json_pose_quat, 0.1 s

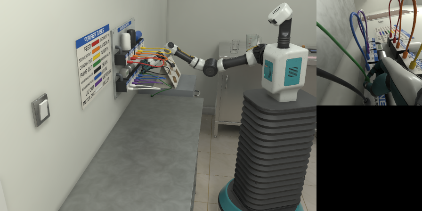R 728 -426 1034, 72 -11 -68, 42 86 30, 2, tips 16 35 124, 16 59 124, 6 45 63, -10 43 56, -22 42 51. Base. Camera 1074 1535 1668, -21 -89 -40, -97 22 0
{"arm": {"position": [0.728, -0.426, 1.034], "rotation": [0.395, 0.262, 0.879, 0.053], "gripper": 0.002, "thumb": [0.016, 0.035, 0.124], "index": [0.016, 0.059, 0.124], "middle": [0.006, 0.045, 0.063], "ring": [-0.010, 0.043, 0.056], "little": [-0.022, 0.042, 0.051]}, "base": [0.000, 0.000, 0.000]}

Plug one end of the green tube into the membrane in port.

{"arm": {"position": [0.732, -0.430, 1.033], "rotation": [0.397, 0.265, 0.877, 0.050], "gripper": 0.000, "thumb": [0.020, 0.071, 0.105], "index": [0.024, 0.025, 0.105], "middle": [0.006, 0.044, 0.063], "little": [-0.021, 0.041, 0.052]}}
